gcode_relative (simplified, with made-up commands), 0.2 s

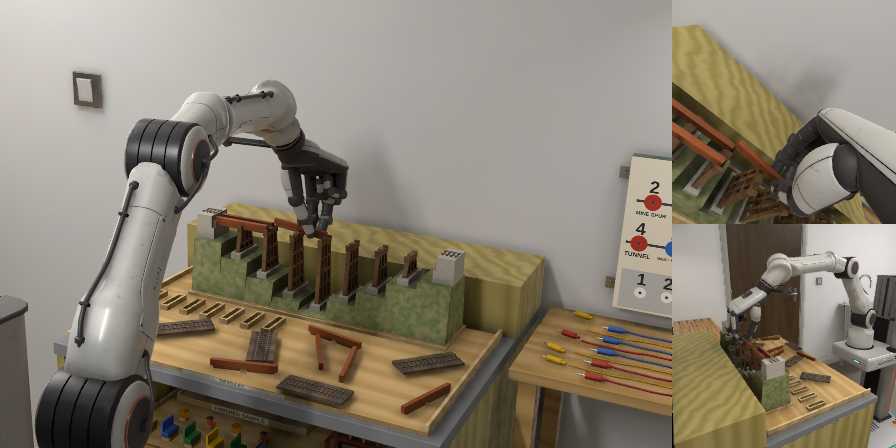R 820 114 1037, 3 -17 -99, 100 -1 3, 3, tips 21 53 176, 33 77 178, 9 77 177, -14 61 79, -31 59 72. Base. Camera -714 -717 1597, 85 43 -30, 46 -89 3

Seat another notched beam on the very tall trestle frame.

G91 G1 X0.0 Y0.0 Z0.0 A0.0 B0.0 C0.0 S0.0
